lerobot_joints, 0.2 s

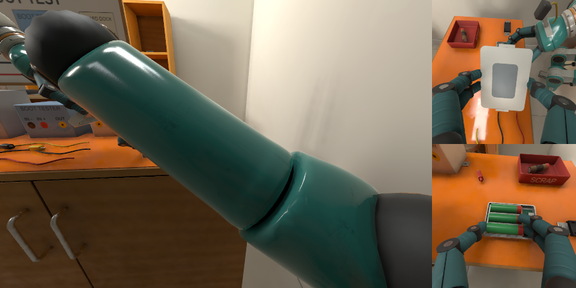R joints 76 -15 -55 89 -14 -91 134, 434 280 30, 67 33 -67, 50 -86 7, 56, tips 0 -37 145, 12 32 146, -12 40 146. L joints -16 79 53 108 -53 72 -157, 404 414 122, 29 -64 -71, -91 -41 0, 72, tips 0 45 145, 12 -44 146, -12 -44 147. Torso joints 253. Base. Camera 171 31 165, 87 31 -38, 34 -94 0
{"right_j1.pos": 76.2, "right_j2.pos": -14.7, "right_j3.pos": -55.0, "right_j4.pos": 88.8, "right_j5.pos": -13.9, "right_j6.pos": -91.4, "right_j7.pos": 134.3, "right_grip.pos": 44, "right_thumb_x.pos": 0.0, "right_thumb_y.pos": -37.0, "right_thumb_z.pos": 145.3, "right_index_x.pos": 11.5, "right_index_y.pos": 31.8, "right_index_z.pos": 146.0, "right_middle_x.pos": -11.5, "right_middle_y.pos": 40.2, "right_middle_z.pos": 146.3, "left_j1.pos": -16.5, "left_j2.pos": 78.9, "left_j3.pos": 52.6, "left_j4.pos": 107.7, "left_j5.pos": -52.7, "left_j6.pos": 71.5, "left_j7.pos": -156.6, "left_grip.pos": 57, "left_thumb_x.pos": 0.0, "left_thumb_y.pos": 45.3, "left_thumb_z.pos": 145.2, "left_index_x.pos": 11.5, "left_index_y.pos": -43.6, "left_index_z.pos": 146.5, "left_middle_x.pos": -11.5, "left_middle_y.pos": -43.8, "left_middle_z.pos": 146.6, "t1.pos": 253.3, "forward.pos": 0.0, "left.pos": 0.0, "turn_left.pos": 0.0}

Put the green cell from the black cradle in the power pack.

{"right_j1.pos": 76.9, "right_j2.pos": -15.2, "right_j3.pos": -56.0, "right_j4.pos": 87.2, "right_j5.pos": -14.9, "right_j6.pos": -92.1, "right_j7.pos": 134.0, "right_grip.pos": 32, "right_thumb_x.pos": 0.0, "right_thumb_y.pos": -31.5, "right_thumb_z.pos": 144.6, "right_index_x.pos": 11.5, "right_index_y.pos": 31.7, "right_index_z.pos": 146.1, "right_middle_x.pos": -11.5, "right_middle_y.pos": 33.0, "right_middle_z.pos": 145.5, "left_j1.pos": -16.4, "left_j2.pos": 78.9, "left_j3.pos": 52.5, "left_j4.pos": 107.6, "left_j5.pos": -52.7, "left_j6.pos": 71.5, "left_j7.pos": -156.6, "left_grip.pos": 45, "left_thumb_x.pos": 0.0, "left_thumb_y.pos": 9.2, "left_thumb_z.pos": 136.5, "left_index_x.pos": 11.5, "left_index_y.pos": -13.7, "left_index_z.pos": 140.6, "left_middle_x.pos": -11.5, "left_middle_y.pos": -11.9, "left_middle_z.pos": 140.6, "t1.pos": 253.3, "forward.pos": 0.1, "left.pos": 0.1, "turn_left.pos": 0.0}
